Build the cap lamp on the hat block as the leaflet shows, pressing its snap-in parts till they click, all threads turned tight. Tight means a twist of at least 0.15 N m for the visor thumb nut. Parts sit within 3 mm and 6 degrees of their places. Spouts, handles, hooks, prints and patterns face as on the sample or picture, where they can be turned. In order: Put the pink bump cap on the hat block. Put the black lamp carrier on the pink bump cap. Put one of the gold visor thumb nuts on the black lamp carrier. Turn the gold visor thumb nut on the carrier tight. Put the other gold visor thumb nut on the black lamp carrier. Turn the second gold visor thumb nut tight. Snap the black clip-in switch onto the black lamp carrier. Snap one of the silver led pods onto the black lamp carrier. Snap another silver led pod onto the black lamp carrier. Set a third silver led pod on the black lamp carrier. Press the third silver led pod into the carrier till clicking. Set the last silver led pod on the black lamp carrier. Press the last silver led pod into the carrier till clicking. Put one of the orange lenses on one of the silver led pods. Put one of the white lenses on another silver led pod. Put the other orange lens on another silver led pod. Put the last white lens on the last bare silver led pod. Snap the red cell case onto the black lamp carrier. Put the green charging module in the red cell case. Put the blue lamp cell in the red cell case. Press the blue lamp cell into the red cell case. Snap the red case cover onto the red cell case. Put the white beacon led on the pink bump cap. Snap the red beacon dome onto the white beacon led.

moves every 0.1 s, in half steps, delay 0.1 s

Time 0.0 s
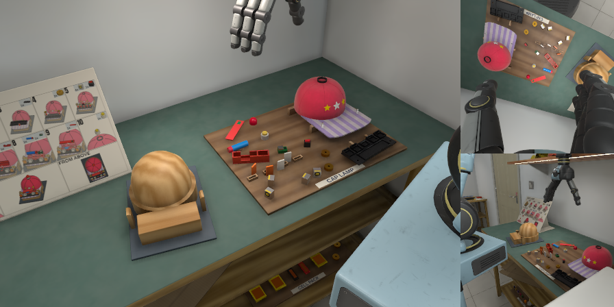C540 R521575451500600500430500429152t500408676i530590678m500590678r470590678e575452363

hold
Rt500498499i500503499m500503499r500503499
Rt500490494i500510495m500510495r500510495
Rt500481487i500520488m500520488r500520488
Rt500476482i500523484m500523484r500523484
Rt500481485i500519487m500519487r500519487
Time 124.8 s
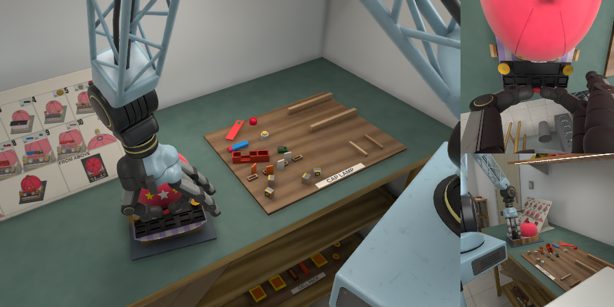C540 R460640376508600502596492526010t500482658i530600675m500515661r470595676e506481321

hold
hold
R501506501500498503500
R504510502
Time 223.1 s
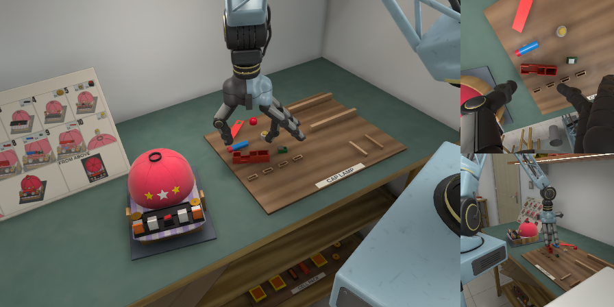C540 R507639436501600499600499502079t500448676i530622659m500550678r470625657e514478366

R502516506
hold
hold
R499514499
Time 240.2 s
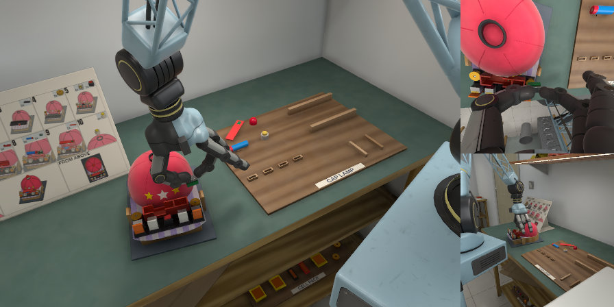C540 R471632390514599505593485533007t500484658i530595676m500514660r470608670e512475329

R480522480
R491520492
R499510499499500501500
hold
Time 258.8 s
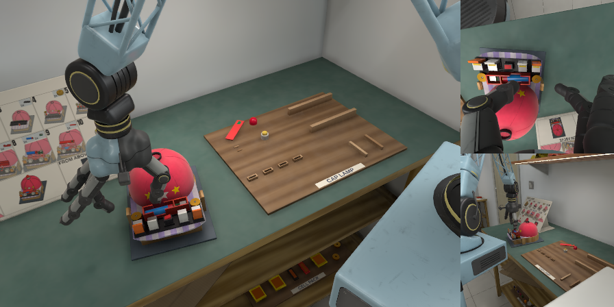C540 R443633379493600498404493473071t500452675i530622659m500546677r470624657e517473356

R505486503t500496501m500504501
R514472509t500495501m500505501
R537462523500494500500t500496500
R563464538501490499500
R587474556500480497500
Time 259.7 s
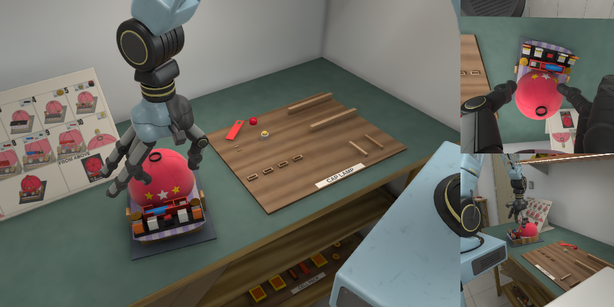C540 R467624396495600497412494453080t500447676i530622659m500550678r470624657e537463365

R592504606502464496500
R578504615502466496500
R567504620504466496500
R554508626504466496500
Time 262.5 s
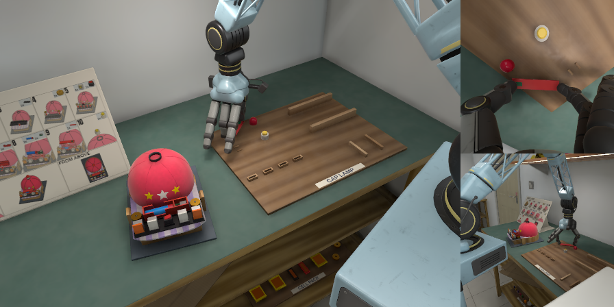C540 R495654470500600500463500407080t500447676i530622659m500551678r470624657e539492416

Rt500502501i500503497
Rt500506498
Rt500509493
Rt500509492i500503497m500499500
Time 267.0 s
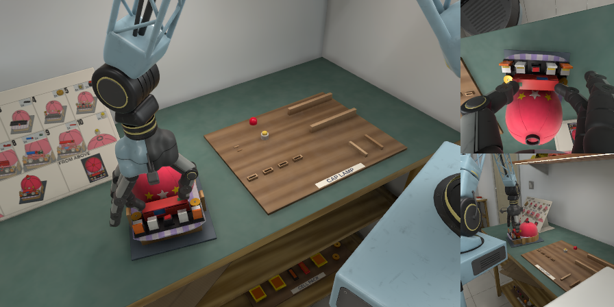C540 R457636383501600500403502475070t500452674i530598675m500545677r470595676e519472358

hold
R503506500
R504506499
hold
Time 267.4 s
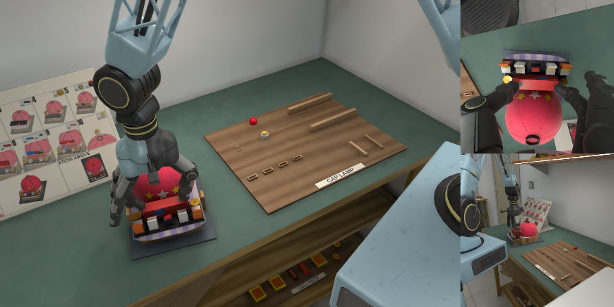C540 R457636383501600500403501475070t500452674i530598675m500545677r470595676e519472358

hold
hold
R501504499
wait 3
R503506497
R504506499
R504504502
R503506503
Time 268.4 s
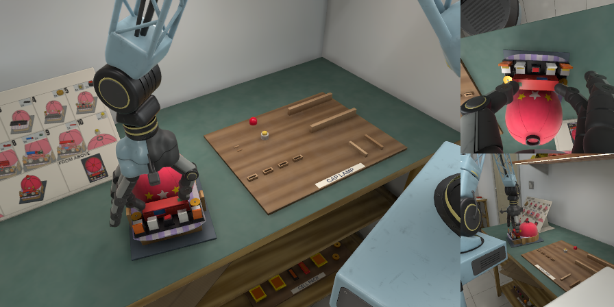C540 R457636383501600500403501475070t500452674i530598675m500545677r470595676e519472358

R499506501
R499504499
R500506497
hold
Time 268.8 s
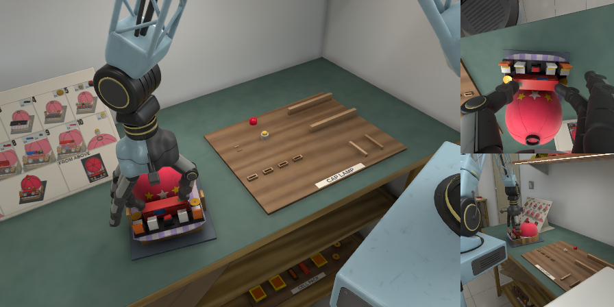C540 R456636383501600500403501475070t500452674i530598675m500545677r470595676e519472358

R503504500
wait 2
R503500500
R503494500
R501490499
R500486500
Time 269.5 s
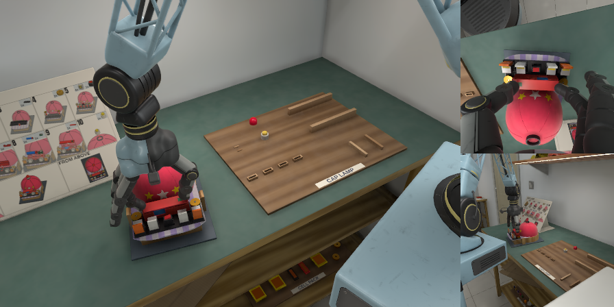C540 R457636383501600500403502475070t500452674i530598675m500545677r470595676e520472358

R500490500
hold
hold
hold
R499504501497500497500
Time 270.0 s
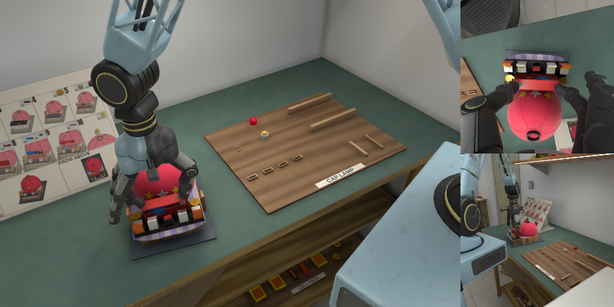C540 R457634383502600500403502475070t500452674i530598675m500545677r470595676e520471358

R496510501495502494500
R496512501495502494500
R499510501
R500506500499500499500
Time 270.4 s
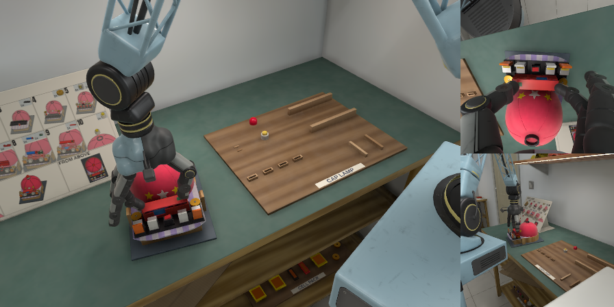C540 R456636383505600498403504476070t500452674i530598675m500545677r470595676e518473360

R500508500
hold
hold
hold
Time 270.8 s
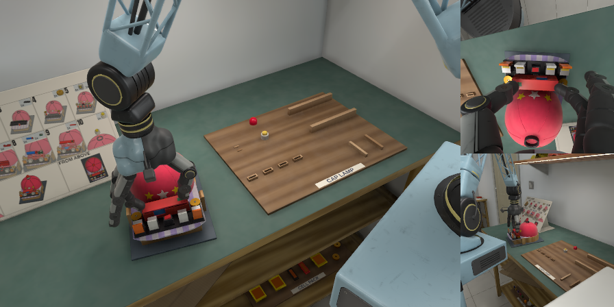C540 R456636383504600497403504475070t500451674i530598675m500545677r470595676e518473360

R503506500
R504506499500498497500
hold
R503506497500500497500
hold
R501506499
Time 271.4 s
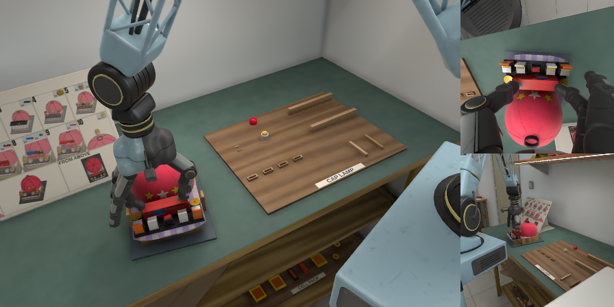C540 R456636383504600497403504475070t500452674i530598675m500545677r470595676e518473360

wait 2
R503506497
R503506495
R503506492
hold
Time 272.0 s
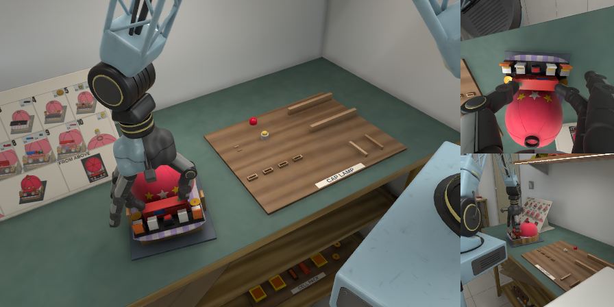C540 R457636383505600497403504475070t500452674i530598675m500545677r470595676e518473360

hold
hold
R501502499
R501502501
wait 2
R498502504500502500500
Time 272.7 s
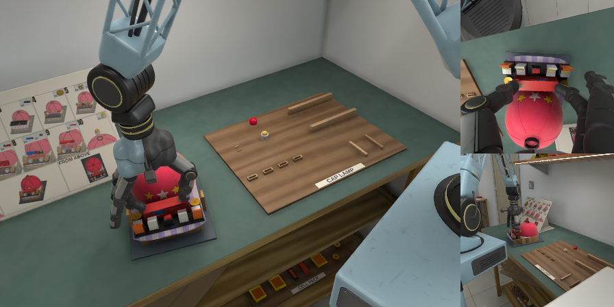C540 R457637382505600497403504475070t500452674i530598675m500545677r470595676e518473360

R498502507
R498502507
R498502507
R498502504501502499500
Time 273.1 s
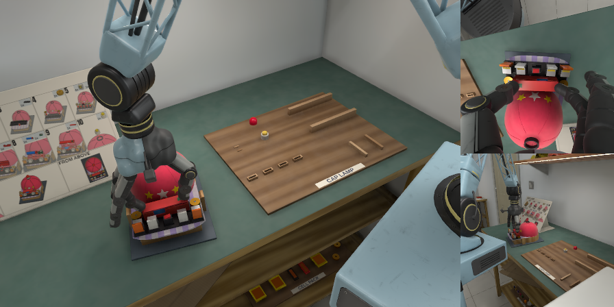C540 R456637383505600497403504475070t500452674i530598675m500545677r470595676e518474360

hold
R500502500
R501502499
hold
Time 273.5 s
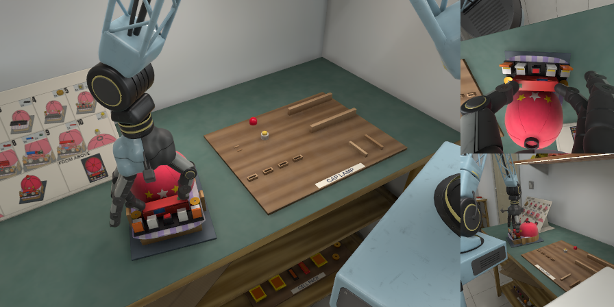C540 R456637383505600497403504476070t500452674i530598675m500545677r470595676e517474360

hold
R499502501
R497502503499502499500
R497502500
R497502497500500500500
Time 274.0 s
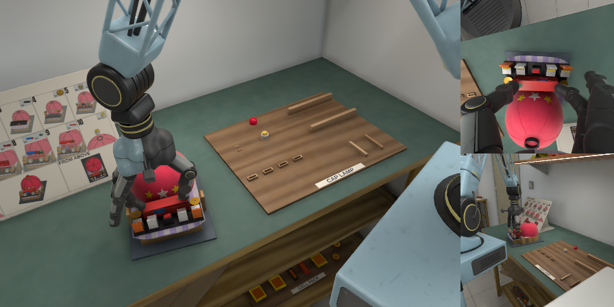C540 R456637383506600497403505477070t500452674i530598675m500545677r470595676e517474360

R500502497
R503502497
R503502500
R503502503
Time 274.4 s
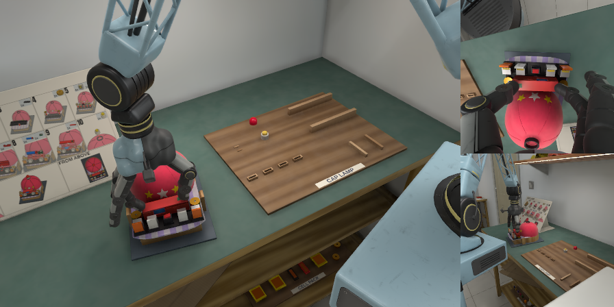C540 R456637383505600497403504477070t500452674i530598675m500545677r470595676e518474360

R501502501
R500502500
R499502499
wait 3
R497502500
hold
R496504498
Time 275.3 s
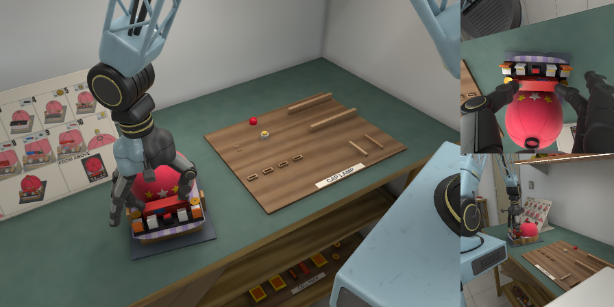C540 R456637383505600497403504477070t500452674i530598675m500545677r470595676e517474360

hold
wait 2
R499508499
R500512500
R500518500
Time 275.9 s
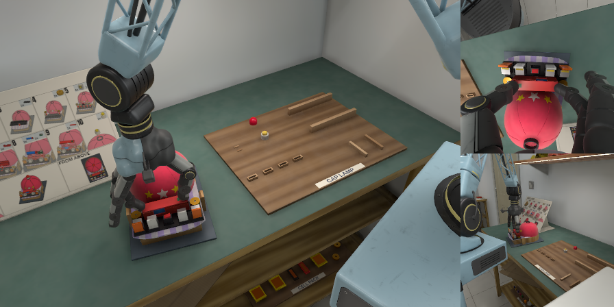C540 R456637383505600497403504477070t500451674i530598675m500544677r470595676e517474360

R501524501e480514496
R501530501
R503532500
R503534500
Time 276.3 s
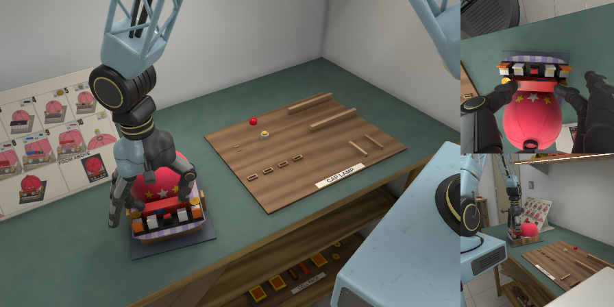C540 R456638383503600497403502476071t500449674i530598675m500543674r470595676e517474360

R503534500
R503534500
hold
R503524500
R503516500
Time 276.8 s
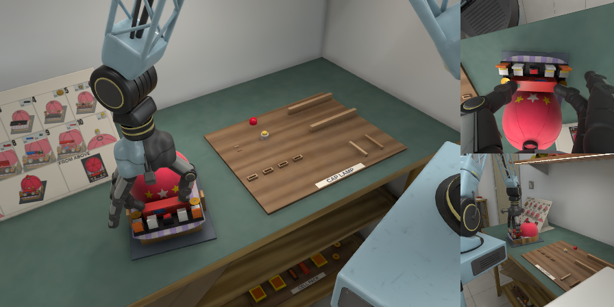C540 R456638383503600497403502476071t500449674i530598675m500543674r470595676e517474360

R503506500
R503500500
hold
R500502500
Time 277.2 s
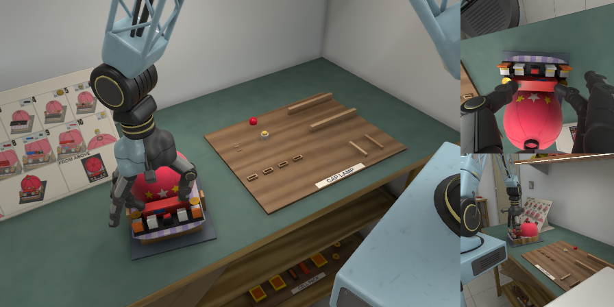C540 R456637383503600497403503476070t500451674i530598675m500544676r470595676e517474360

hold
hold
hold
Rt500505499m500494500
R500502500t500499500m500499500
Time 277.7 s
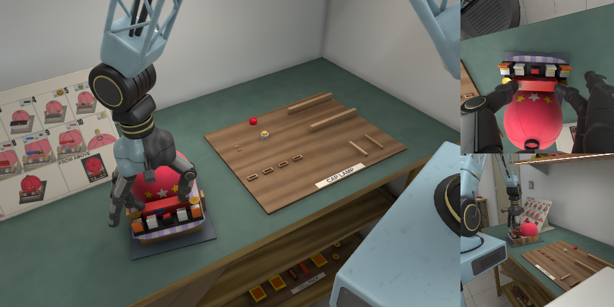C540 R456637383504600497403503476070t500451674i530598675m500544676r470595676e517474360

R500498500t500499501m500501501
R501492501m500502502
R501482501t500498502m500503502
R500474500t500498501i500507496m500503501r500508496
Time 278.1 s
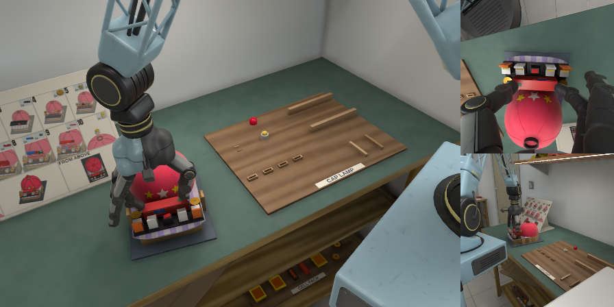C540 R456635383505600497403504476073t500449675i530598675m500546678r470595676e518473359

R500474500i500515491m500503500r500519490
R501480499i500516490r500520488
Ri500515490r500518488
R500496500i500512490r500512491
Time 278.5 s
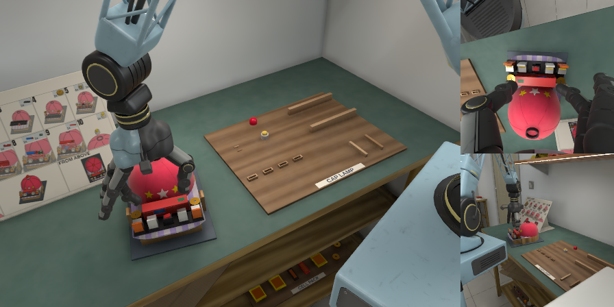C540 R456631383505600497403505477076t500448676i530613666m500548678r470613666e520471358

Ri500509493r500508494
hold
Ri500503497r500502498
R501492501t500504499m500496498
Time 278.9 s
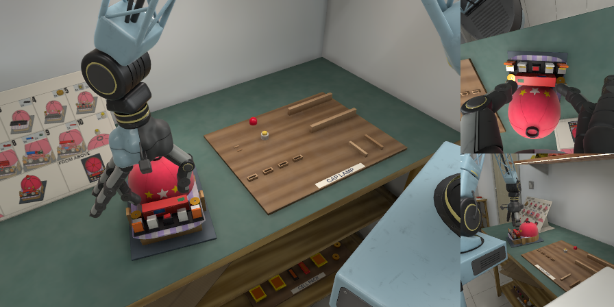C540 R456631383505600497403505477077t500448676i530624658m500549678r470623659e520471358

R505476503t500507494m500493493
R524462508t500510489m500491488
R551456519t500511485m500491485
R583462536t500510487m500491489
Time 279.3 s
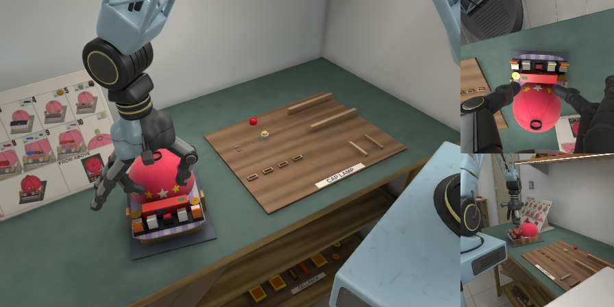C540 R461625385505600497403505476055t500459666i530624657m500537666r470622659e527467357

R610478549501500501500t500508492m500490495
R625496563t500505496m500490498
R628510571501502501500t500503499m500494500
R621518582t500503501m500495500
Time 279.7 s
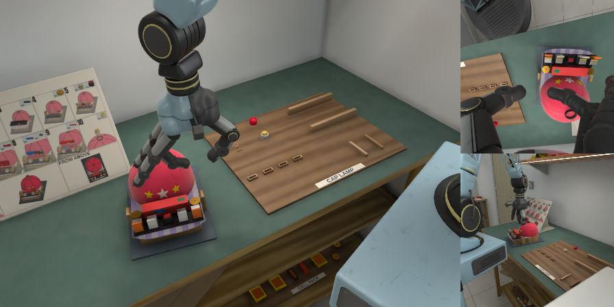C540 R484623397503600498403503477034t500468656i530624657m500526660r470622659e541460361

R612524593501500501500t500505502m500496500
R599528608t500503501m500499500
R587532618501500501500t500503499i500498502m500497498r500502498
R570532627t500501500i500501500m500499500e501526574
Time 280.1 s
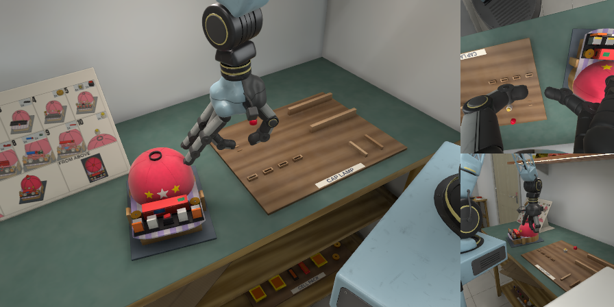C540 R504628418502600498403501477028t500472658i530624657m500523660r470622660e547461373

R556534632503502500500t500504500r500503497
R545538634503502500500t500501500i500500501m500498500r500503497
R535546635504500502500t500501500i500499500m500500501
R527552621m500499500
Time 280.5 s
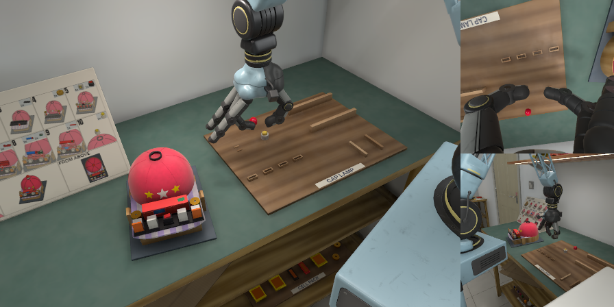C540 R514636445501600498403500477024t500474658i530624658m500522660r470621660e547469391

R517556597t500502500i500502498m500501500r500505496
R510554566
R505550536r500503497
R501534513501500501500
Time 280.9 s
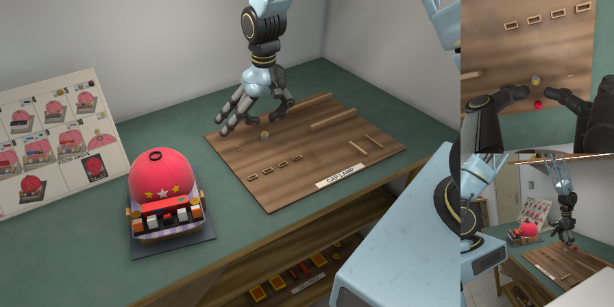C540 R517647460501600499403500477024t500475658i530623659m500522660r470624657e545479405

R496516501
hold
hold
hold
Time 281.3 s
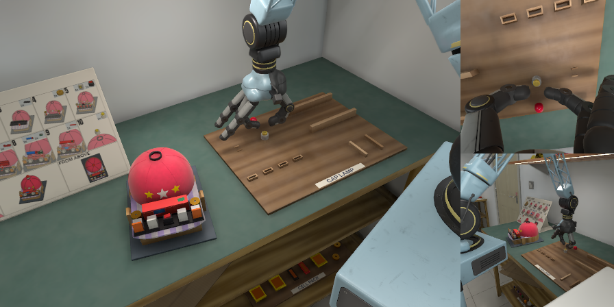C540 R517649461500600499403500477024t500475658i530623658m500522660r470624657e545481406

R500516500
R500530500
R500536500
R500530500
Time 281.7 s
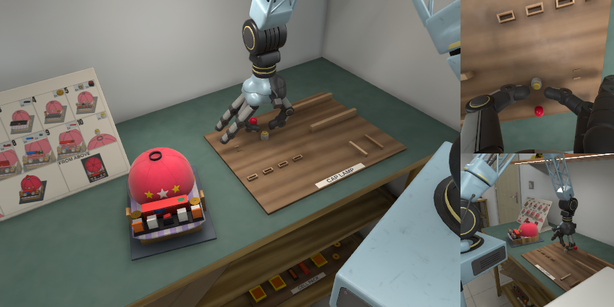C540 R517654461500600499403500477024t500475658i530623658m500522660r470624657e543483409

R501522499
R501514501
R501506501
hold
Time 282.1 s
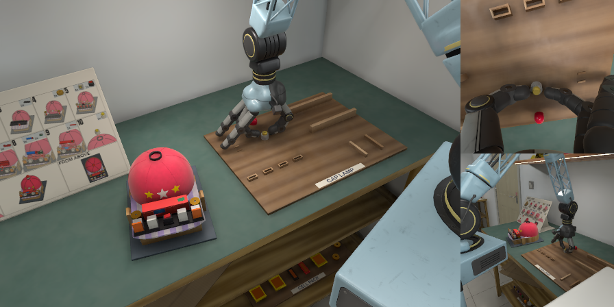C540 R517657461500600499403500477024t500475658i530623658m500522660r470624657e542485411

hold
Rt500501500i500501499m500498500
Rt500505500m500495500
hold
Rt500504500i500502498m500495500
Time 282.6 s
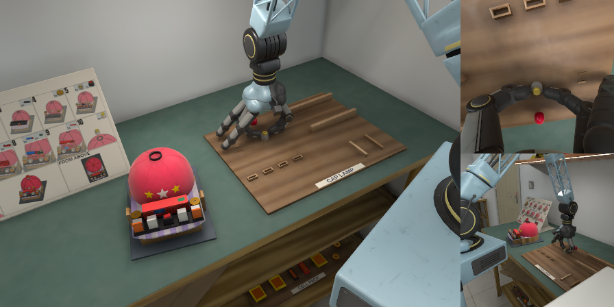C540 R517657461500600499403500477018t500478658i530623659m500519660r470624657e542485411

Rt500499500m500499500
Rt500501499i500501499m500496498r500498502
R500500500t500501498i500499501m500495497r500494505
R500486500t500503498i500498502r500493506
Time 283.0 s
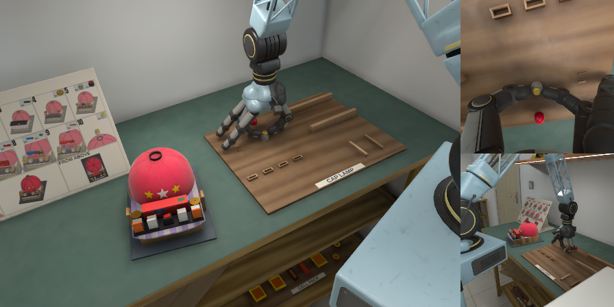C540 R517657461500600499403500477015t500479658i530621660m500517659r470622659e542485411

R496470498i500498502r500493505
R480450496i500497502m500495498r500493505
R456440493t500504498i500497503m500494498r500493505
R423438488t500505498i500497502r500493505e470476449
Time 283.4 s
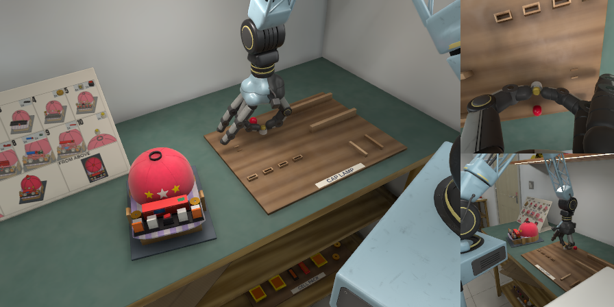C540 R513648460500600500403500477015t500479658i530615665m500517660r470613666e543481405

R398440481i500499501m500492497r500493505
R380444473499498499500t500506497i500497502m500491496r500493504
R376446469t500507497i500495504m500490495r500494503
R378450459m500489495r500495503
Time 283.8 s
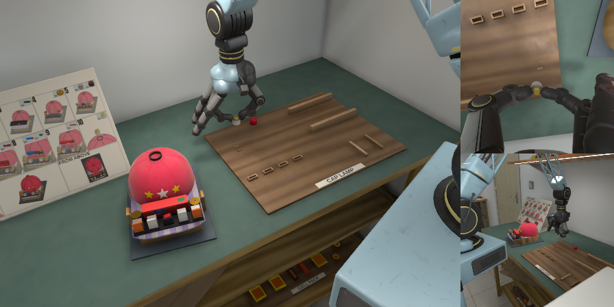C540 R491637455500600499403500477014t500479658i530613667m500517660r470604671e534478395

R381454448t500508496i500496503r500495503
R389454433i500498501m500488494r500494503
R398452419501498501500
R412452404i500499500r500496502
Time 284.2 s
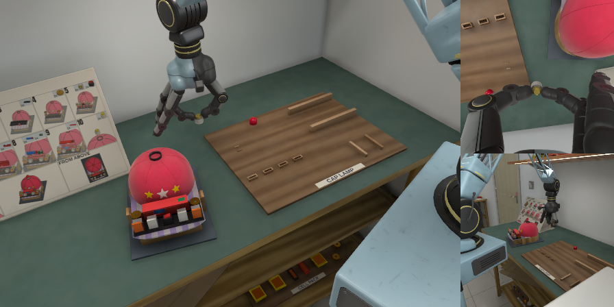C540 R468627442501600500403501476014t500479658i530606671m500517660r470598675e527476384

R425452395e486476430
R441458389e493474429
R451464388i500505497r500498501
R465476397
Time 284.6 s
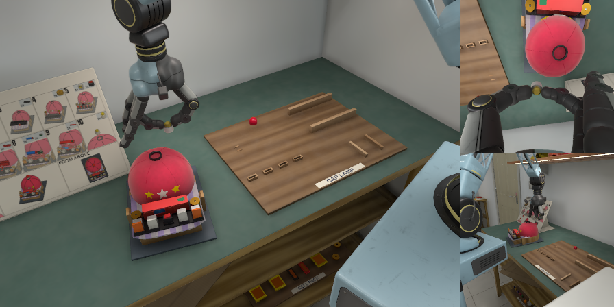C540 R455619420500600500403500476014t500479658i530603674m500517660r470596676e526471370

R474490416
R483508445
R490518471
R496516490
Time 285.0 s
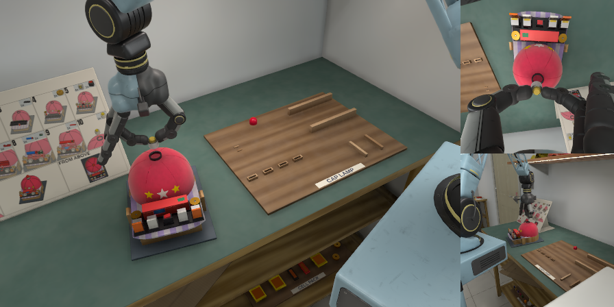C540 R451618408500600500403500476014t500479658i530608671m500517660r470595676e525469365

R500508497499498501500
hold
hold
hold
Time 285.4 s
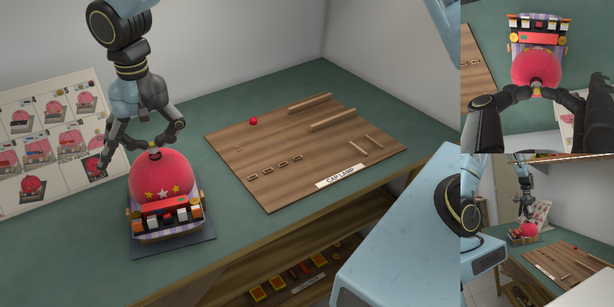C540 R451620407500600500403500475014t500479658i530608671m500517660r470595676e525470365

R500506503
R501512504499500501500
R501516504
R500514503500502503500
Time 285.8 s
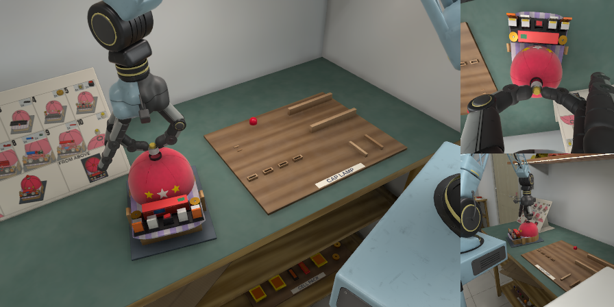C540 R451622408499600499403499475014t500479658i530608670m500517660r470595676e524471366

R500510500
R500508500
R501508501
hold
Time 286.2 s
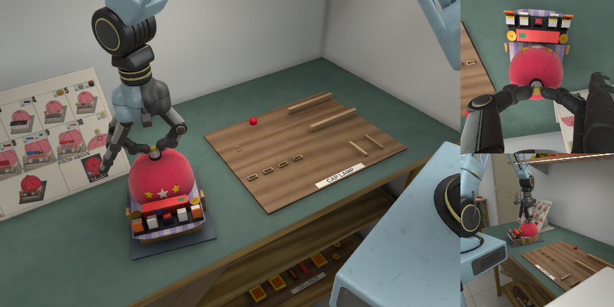C540 R451624408498600499403498476014t500479658i530608670m500517660r470595676e523472367

R500504500
hold
hold
hold
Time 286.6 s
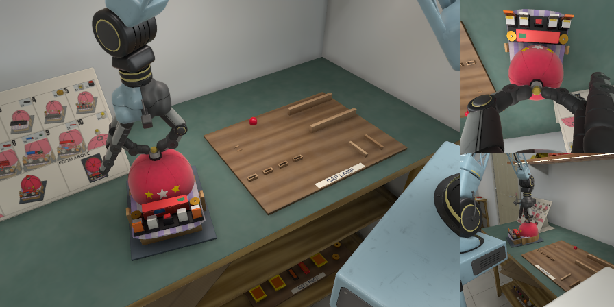C540 R451624407498600499403498476014t500479658i530608670m500517660r470595676e523472367

R500508500t500512494i500502499m500481490r500502499
R500512500t500517490m500474483
R500518500t500518490i500501499m500473483r500501499
R500526500m500472482r500499500
